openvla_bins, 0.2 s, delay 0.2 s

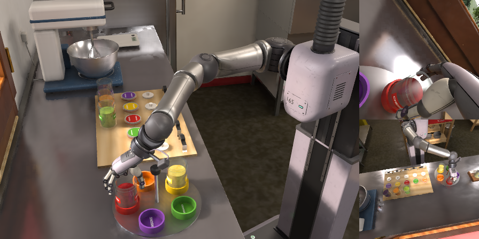R -144 183 1033, 1 84 54, -98 11 -16, 70, tips 13 -2 104, 20 80 106, 5 80 105, -9 35 51. Base. Camera 1658, 0 -84 -55

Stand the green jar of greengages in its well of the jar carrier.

128 106 116 128 128 128 234 128 126 128 128 131 128 128 130 128 128 128 128 128 128 128
